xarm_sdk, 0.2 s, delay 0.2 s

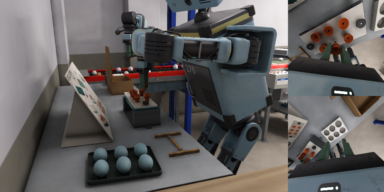R 343 -359 272, 0 0 -100, -54 -84 0, 39. L 346 -56 156, 0 0 -100, -61 -79 0, 28. Base. Camera 643 988 404, -26 -93 -27, -96 28 -2
right.set_servo_cartesian([342.5, -358.8, 272.1, -179.9, -0.3, -32.7])
right.set_gripper_position(298)
left.set_servo_cartesian([345.5, -56.2, 156.0, 179.8, -0.1, -37.9])
left.set_gripper_position(218)
base.move(0.0, 0.0, 0.0)

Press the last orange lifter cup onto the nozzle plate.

right.set_servo_cartesian([342.7, -358.6, 272.1, -179.9, -0.2, -32.7])
left.set_servo_cartesian([346.3, -54.6, 139.1, 179.8, -0.1, -37.9])
left.set_gripper_position(3)
base.move(-0.1, -0.1, 0.0)
